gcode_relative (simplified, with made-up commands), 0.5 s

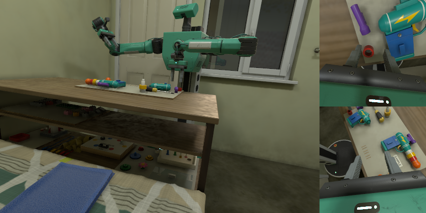R 541 -318 1035, 0 71 -70, 100 -2 -2, 54. L 427 133 842, 0 0 -100, -10 -99 0, 52. Camera 1447 623 921, -84 -49 -23, -52 85 8

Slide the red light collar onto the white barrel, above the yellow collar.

T1 G91 G1 X-0.1 Y0.0 Z0.0
T2 G91 G1 X-24.1 Y9.9 Z-14.7
